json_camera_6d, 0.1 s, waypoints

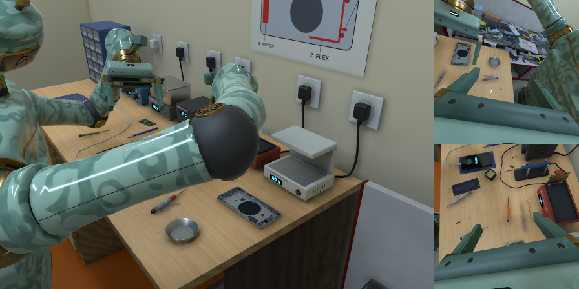R -21 -14 875, -27 49 83, 79 -39 48, 110. L -192 -95 842, 28 83 -48, -89 5 -44, 110. Base. Camera 529, -2 -89 -46
{"right": {"position": [-0.021, -0.014, 0.875], "rotation": [-0.557, -0.783, 0.277, 0.786, -0.389, 0.481], "gripper": 0.110}, "left": {"position": [-0.192, -0.095, 0.842], "rotation": [0.346, -0.557, -0.755, -0.895, 0.047, -0.444], "gripper": 0.110}, "base": [0.000, 0.000, 0.000]}

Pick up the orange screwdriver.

{"right": {"position": [-0.022, -0.015, 0.887], "rotation": [-0.428, -0.811, 0.398, 0.874, -0.259, 0.411], "gripper": 0.110}, "left": {"position": [-0.193, -0.095, 0.842], "rotation": [0.346, -0.557, -0.755, -0.895, 0.047, -0.444], "gripper": 0.110}, "base": [0.000, 0.000, -0.001]}
